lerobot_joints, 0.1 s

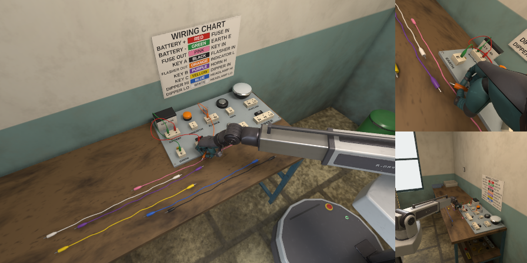R joints -48 81 193 -4 -44 19, 564 593 35, -7 11 -99, 83 56 0, 0, tips 17 37 104, 20 58 104, 7 32 70, -8 29 64, -17 31 57. Torso joints 634. Base. Camera 80 807 841, 61 -23 -76, -39 -92 -3
{"j1.pos": -48.1, "j2.pos": 81.3, "j3.pos": 193.5, "j4.pos": -4.0, "j5.pos": -43.7, "j6.pos": 18.5, "grip.pos": 0, "thumb_x.pos": 17.2, "thumb_y.pos": 36.6, "thumb_z.pos": 104.3, "index_x.pos": 19.5, "index_y.pos": 57.8, "index_z.pos": 103.7, "middle_x.pos": 6.9, "middle_y.pos": 32.3, "middle_z.pos": 70.2, "ring_x.pos": -7.6, "ring_y.pos": 29.1, "ring_z.pos": 64.3, "little_x.pos": -17.1, "little_y.pos": 31.2, "little_z.pos": 56.8, "t1.pos": 634.1, "forward.pos": 0.0, "left.pos": 0.0, "turn_left.pos": 0.0}

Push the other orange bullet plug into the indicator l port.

{"j1.pos": -48.1, "j2.pos": 84.6, "j3.pos": 195.2, "j4.pos": -3.8, "j5.pos": -47.5, "j6.pos": 10.4, "grip.pos": 0, "thumb_x.pos": 18.5, "thumb_y.pos": 41.7, "thumb_z.pos": 101.1, "index_x.pos": 20.2, "index_y.pos": 53.1, "index_z.pos": 101.0, "middle_x.pos": 6.8, "middle_y.pos": 32.3, "middle_z.pos": 70.2, "ring_x.pos": -7.9, "ring_y.pos": 28.5, "ring_z.pos": 63.9, "little_x.pos": -16.6, "little_y.pos": 31.3, "little_z.pos": 57.5, "t1.pos": 634.1, "forward.pos": 0.0, "left.pos": -0.1, "turn_left.pos": 0.0}
